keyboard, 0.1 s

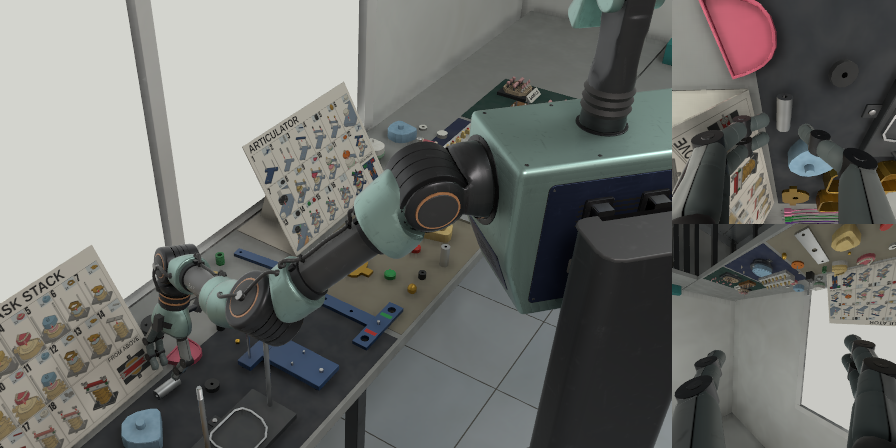R 502 884 1409, -26 25 93, -95 12 -29, 126, tips 0 -75 146, 12 74 147, -12 74 147. L -332 1155 1093, -16 97 -20, 76 0 -64, 31, tips 0 25 146, 12 -24 146, -12 -24 146. Base. Camera 2019, 0 59 81, 100 0 0

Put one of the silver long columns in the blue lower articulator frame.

L> f6
